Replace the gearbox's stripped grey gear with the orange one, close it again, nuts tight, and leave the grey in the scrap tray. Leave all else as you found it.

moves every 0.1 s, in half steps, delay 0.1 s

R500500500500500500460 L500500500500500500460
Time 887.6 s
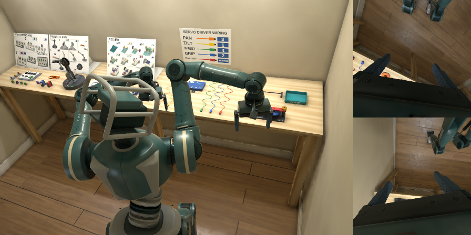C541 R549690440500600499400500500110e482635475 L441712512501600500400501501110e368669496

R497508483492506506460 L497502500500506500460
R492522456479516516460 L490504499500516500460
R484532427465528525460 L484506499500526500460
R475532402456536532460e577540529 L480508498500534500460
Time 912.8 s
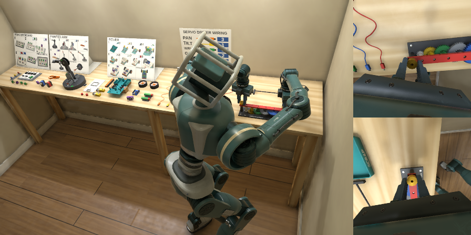C541 R615748531500600500497500400025e598684458 L560748553500600500588500453025e496699591

R503500500500386500500 L500500500500386500500
R501500501501386501500 L500500500503386500500
R501500501501386501500 L501500499503386500500
R501500501501386501500 L501500499500384500500
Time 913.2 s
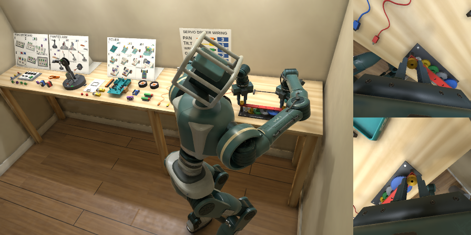C541 R615748531500600500571500430025e599685458 L560748553500600500595500532025e496699591

R501500501501386501500 L501500499500386500500
R501500501501386501500 L503500500500386500500e499498501
R501500501501384501500 L503500500499386499500
R501500501500386503500 L503500500501386499500
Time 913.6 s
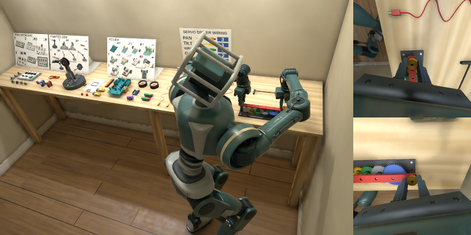C541 R615748531501600500600499493025e599686458 L560748553499600500550500586025e496699591

R501500501500386503500 L503500500501384499500
R501500501502386504500 L503500500501384499500
R501500501502386504500 L503500500501386499500e500502500
R501500501500386503500 L503500500501386499500
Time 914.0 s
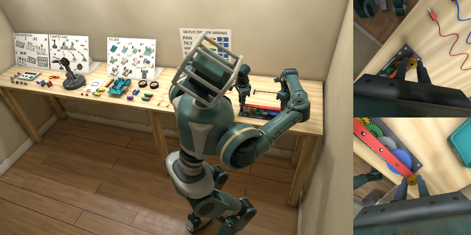C541 R615748531500600500573500568025e599687458 L560748552499600500471500596025e496700591

R501500501501386501500 L503500500501386499500
R500500500501386501500 L501500501501386499500e501500499
R500500500501386501500 L501500501501386499500
R500500500501384501500 L501500501501384499500
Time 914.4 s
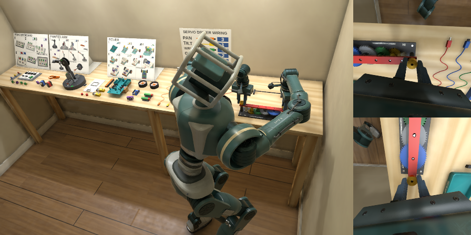C541 R615748531500600500490500599025e599688458 L560748552500600499406500535025e496701591

R500500500500384503500 L501500501503384500500
R500500500500386503500 L501500501503386500500e503500500
R500500500501386501500 L501500501501386499500
R500500500501394501500 L501500501500394500500
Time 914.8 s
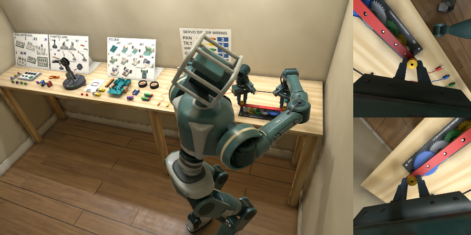C541 R615748531500600500427500568025e599689458 L560748552500600500407500464025e496701591

R500500500500432500500 L501500501500432500500
R500500500500472500500 L501500501501472499500
hold
hold
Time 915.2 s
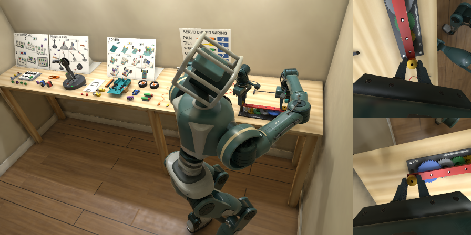C541 R615748531500600500405500533025e599689458 L560748552500600500429500430025e496702591

R500500500500504500510 L501500501500504500510
R500500500500512500508 L501500501500512500508
R500500500500548500500 L500500500500550500500
R500500500500588500500 L499500499500588500500
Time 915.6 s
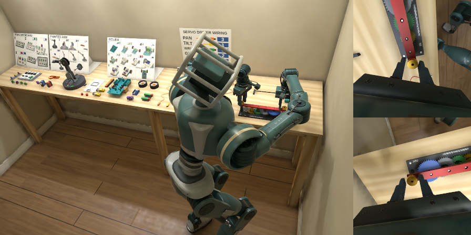C541 R615748531500600500408500539033e599689458 L560748553500600500424499435033e496702591

R500500500500610500500 L499500499500610500500e499492501
R500500500499614499500 L500500500500614500500
R500500500499614499500 L500500500500614500500
R500500500500614500500 L500500500500614500500
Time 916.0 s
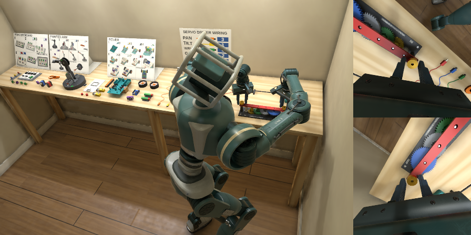C541 R615748531500600500461500592033e599688458 L560748553500600500400500507033e496701591

R500500500500614500500 L500500500500614500500
R500500500499614499500e499490501 L500500500500614500500e499492501
R500500500499614499500 L500500500499614501500
R500498500500614497500 L500500500499614501500
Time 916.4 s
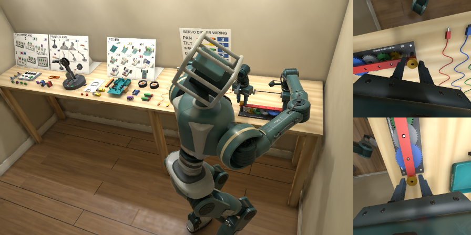C541 R615748531500600500541500591033e599688458 L560748553500600500437500578033e496700591

R500500500500614497500 L500500500500614500500
R500500500500614500500 L500500500500614500500
R500500500500614500500 L500500500500614500500e503492500
R503500500499614499500 L500500500500614500500
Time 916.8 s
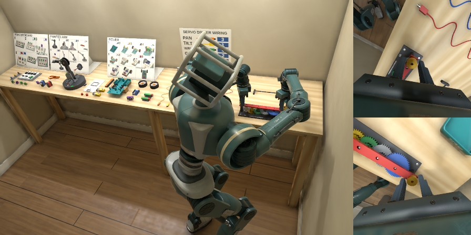C541 R615748531500600500595500532033e599687458 L560748553500600500513500599033e496700591

R500500500499614499500 L500500500500614500500
R499500501499614499500 L500500500500614500500
R500500500499614499500 L500500500500614500500
R500500500500614497500 L500500500500614500500
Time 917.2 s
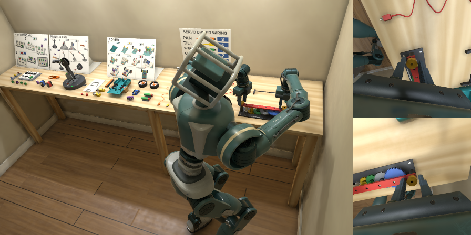C541 R615748531500600500588500453033e599686459 L560748553500600500582500558033e496699591

R500500500501614499500 L500500500500614500500e499492501
R500500500500614500500 L500500500500614500500
R501500499500616500500 L500500500500614500500
R500500500499614499500 L500500500500614500500
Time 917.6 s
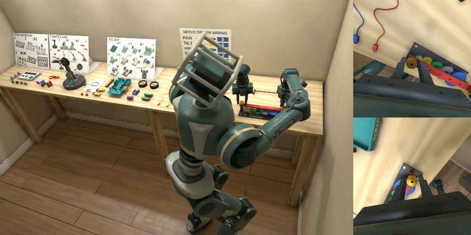C541 R615748531500600500515500401033e599685458 L560748553500600500595500470033e496698591

R500500500499614499500 L500500500501614501500
R500500500499614499500e496488504 L500500500501614501500
R500500500499614499500 L500500500499614501500
R500500500499614499500 L500500500499614501500e499492501
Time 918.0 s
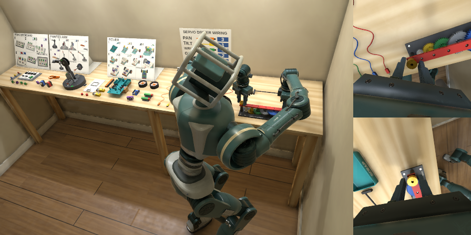C541 R615748531500600500446500416033e598684459 L560748552500600500552500415033e496698591

R500500500500614500500 L500500500500614500500
R500500500500606500500 L500500500500608500500
R499500499500568500500 L500500500500570500500
R500500500500528500500
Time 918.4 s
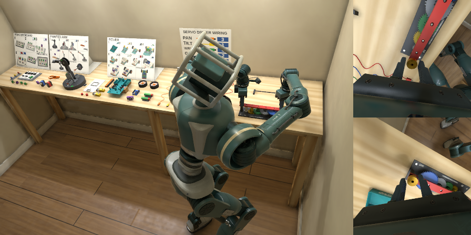C541 R615748531500600500403500476033e598682459 L560748552500600500477500403033e496697591

R500500500 L500500500
hold
R499500499500498500483 L500500500500500500483
R500500500500496500500 L500500500500498500500
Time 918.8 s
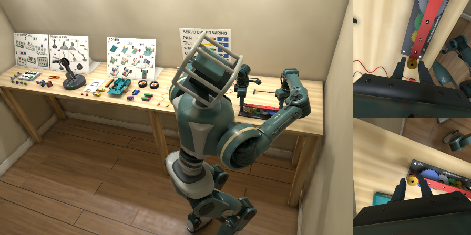C541 R615748531500600500402500482033e598682459 L560748553500600500473500404032e496697591

R500500500500488500500 L500500500500488500500
R501500501500452500500 L500500500500452500500
R501500501500412500500 L500500500500412500500
R501500501500390500500 L500500500500390500500e499496501
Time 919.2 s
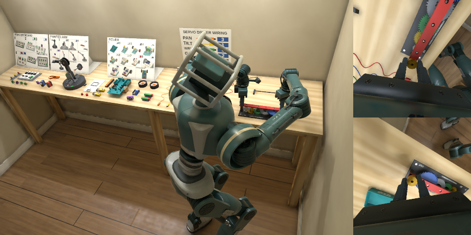C541 R615748531500600500409500460025e598682459 L560748552500600500495500400025e496698591

R501500501501384501500 L500500500500386500500
R501500501501384501500 L500500500501386499500
R500500500501386501500 L500500500501386499500
R500500500501386501500 L500500500501386499500
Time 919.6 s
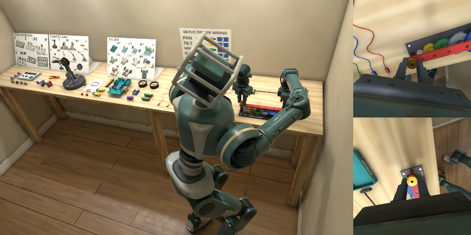C541 R615748531500600500467500406025e598684459 L560748553500600500570500428025e496698591

R500500500500386503500 L500500500500386500500
R500500500500386503500 L500500500500386500500e500498500
R500500500501386501500 L501500499500386500500
R500500500501386501500 L501500499501386499500
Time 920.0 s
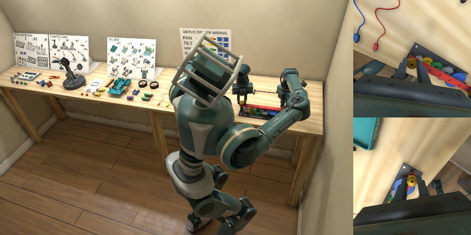C541 R615748531500600500546500411025e598685459 L560748553500600500600500502025e496698591

R500500500501386501500 L501500499501386499500
R500498500501386501500 L501500499500384500500
R500498500500386503500 L503500500500384500500
R500498500500386503500 L503500500501386499500e499496501
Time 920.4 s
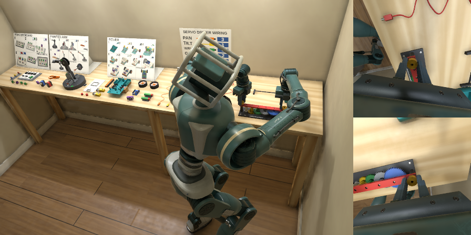C541 R615748531501600500599499483025e599686458 L560748553500600500558500581025e496700591

R500500500500386503500 L503500500501386499500
R500500500500386503500 L503500500501386499500
R500498500500384503500 L503500500501386499500
R500498500500384503500 L503500500501386499500
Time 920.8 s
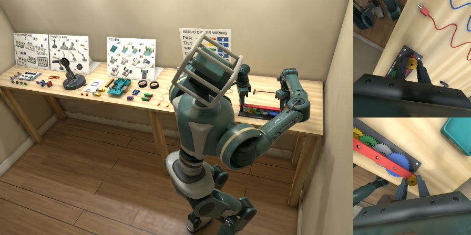C541 R615748531501600500585499552025e599687458 L560748552500600500491500600025e496699591

R500498500500386503500 L503500500501386499500
R501498501500386503500 L503500500501386499500e504498498
R501498501500386503500 L501500501501386499500
R501498501500386503500 L501500501501386499500
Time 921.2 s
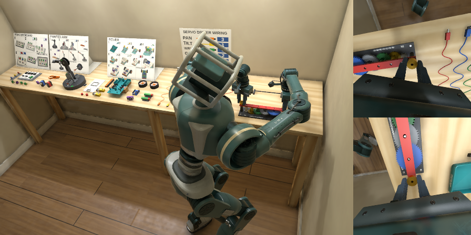C541 R615748531500600500509500600025e599688458 L560748552500600500415500553025e496700591

R501498501501386501500 L501500501500386500500
R501498501501386501500 L501500501500384500500
R501498501500386500500 L501500501503384500500e503498500
R501498501501386501500 L501500501501386501500
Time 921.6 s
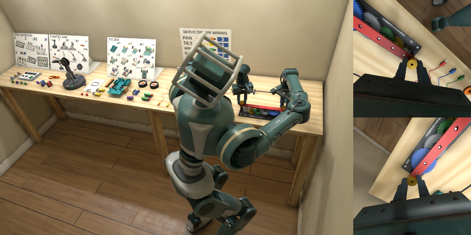C541 R615747531500600500434500575025e599689458 L560748552500600500403500474025e496701591

R501498501501394501500 L501500501500394500500
R501500501501432501500 L501500501500430500500
R501500501500472500500
hold
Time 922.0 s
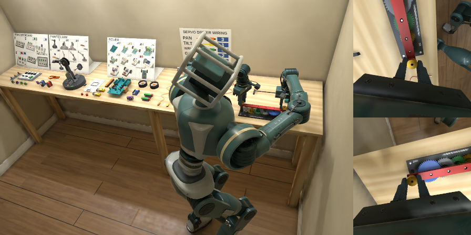C541 R615747531500600500406500534025e599689458 L560748552500600500428500430025e496701591

hold
R501500501500504500510 L501500501500502500510
R501500501500512500508 L501500501500512500508
R501500501500548500500 L500500500500548500500
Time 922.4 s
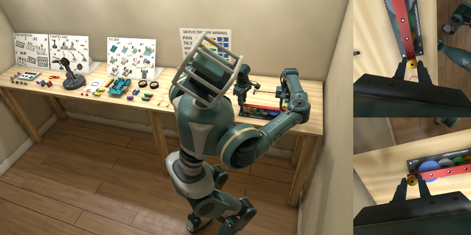C541 R615747531500600500406500534032e599689458 L560748553500600500428500431032e496701591

R500500500500588500500 L499500499500588500500
R499500499499610499500 L500500500500608500500
R499500499499614499500 L500500500500612500500e499492501
R499500501500612497500 L500500500500612500500
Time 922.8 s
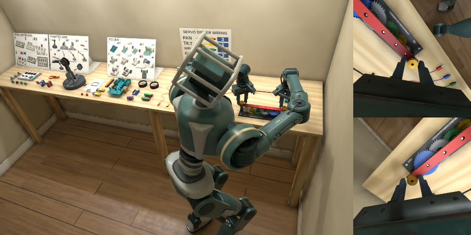C541 R615747531500600500443500582033e599689458 L560748553500600500401500485033e496701591

R500500500501612499500 L500500500500614500500
R500500500500612500500e500492500 L500502500499614501500
R501500499500612500500 L500500500499612501500
R500500500499612499500 L500500500500612500500
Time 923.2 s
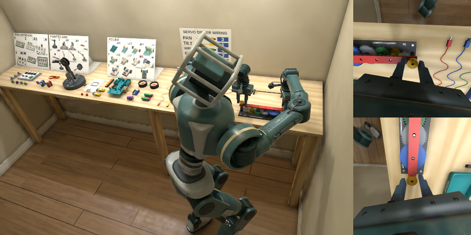C541 R615747531500600500520500598033e599688458 L560748553500600500421500562033e496700591

R500502500499614499500 L500500500500614500500
R500500500500614500500 L500500500500614500500
R500500500500612500500 L500500500500612500500e503494500
R500498500499612499500 L500500500500612500500
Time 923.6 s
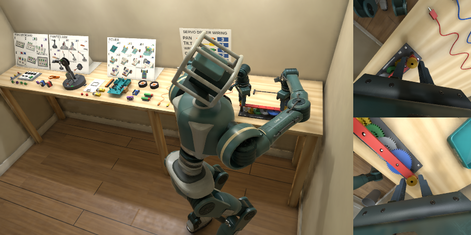C541 R615747531500600500590500544033e599687458 L560748553500600500501500600033e496700591

R500498500499612499500 L500498500500612500500
R500498500500612497500 L499500499500612500500
R500502500499614499500 L499500499500612500500e499490501
R500502500500614500500 L500500500500612500500
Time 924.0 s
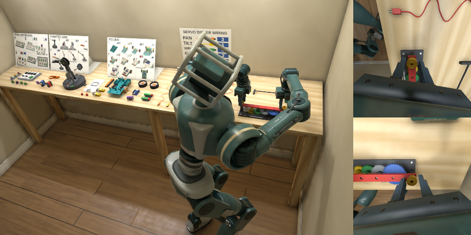C541 R615747531500600500597500475033e599686458 L560748552500600500565500576033e496699591

R500500500500606500500 L501500501500606500500
R501500499499568499500 L500500500500568500500
R500500500 L500500500500528500500
R499500501500504500500
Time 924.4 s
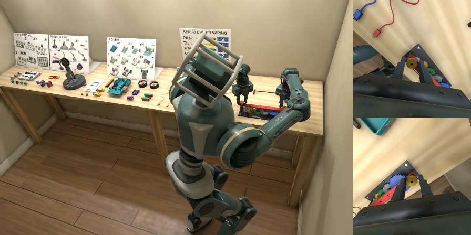C541 R615747531500600500565500424033e599686458 L560748552500600500597500525033e496698591

hold
R500500500500498500483 L500500500500498500483
hold
R500500500500488500500 L500500500500488500500
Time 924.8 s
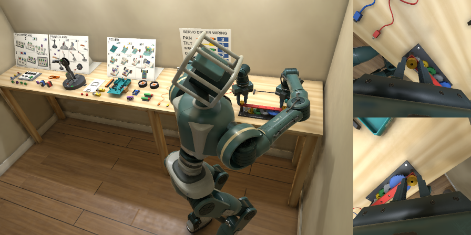C541 R615747531500600500566500424026e599686459 L560748552500600500597500525026e496698591

R500500500500454500500 L501500501500454500500
R500500500501416501500 L501500501500416500500
R500500500501396501500 L501500501500396500500
R500500500501390501500 L501500501501392501500
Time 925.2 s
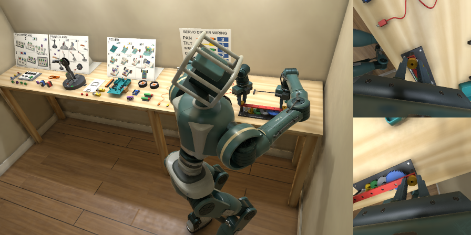C541 R615747531500600500590500456025e599686459 L560748552500600500579500561025e496699591

R501500499501390501500 L501500501501392501500e503498500
R501500499501392501500 L501500501501392499500
R501500499500392503500 L501500501501392499500
R501500499500392503500 L501500501501392499500
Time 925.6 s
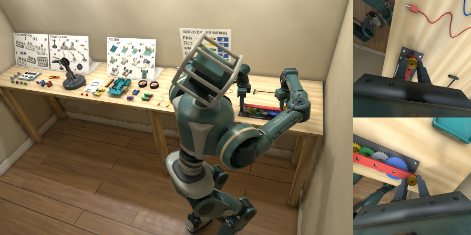C541 R615747531500600500591500542025e599687458 L560748552500600500505500600025e496700591

R501500499500392503500 L501500501501394499500
R501500499500392503500 L501500501500392500500e500498500
R503500500500392500500 L501500501500392500500
R503500500500390500500 L501500501503392500500
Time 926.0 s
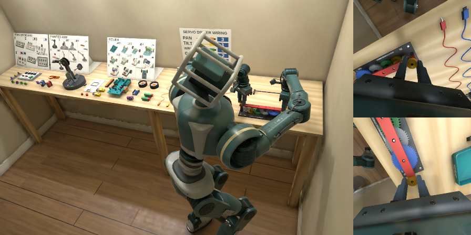C541 R615747531500600500544500590025e599688458 L560748553500600499442500581025e496700591

R503500500500390500500 L501500501503394500500
R503500500501392501500 L501500501500394500500
R501500501500392503500 L500500500500394500500
R501500501500392500500 L500500500501392499500e500498500
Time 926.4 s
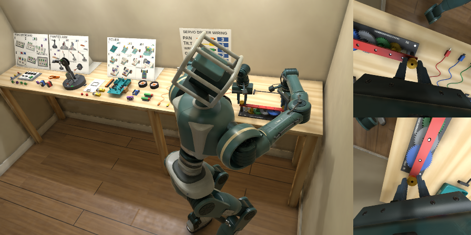C541 R615747531500600500468499595025e599688458 L560748553500600500402500518025e496701591

R501500501500392500500 L501500499501392499500
R501498501500398500500 L500498500500400500500
R501490501500434500500 L500490500500436500500
R501482501 L500482500
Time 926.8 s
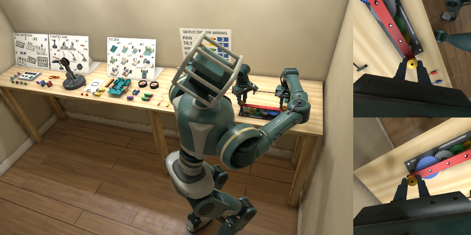C541 R615747531500600499413500549025e599689458 L560748553500600500414500448025e496701591

R501484501 L500486500500496500500
L500494500
hold
hold
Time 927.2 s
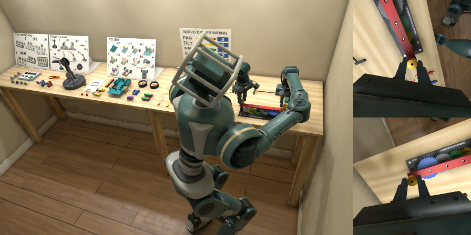C541 R615745531500600500411500545025e599688458 L560745553500600500417500444025e496701591

R501490499500504500500 L499490504500526500500
R508482497500508500500 L497482511500554500500
R522480491500514500500 L495482531500578500500
R535486486500516500500 L493488548500592500500
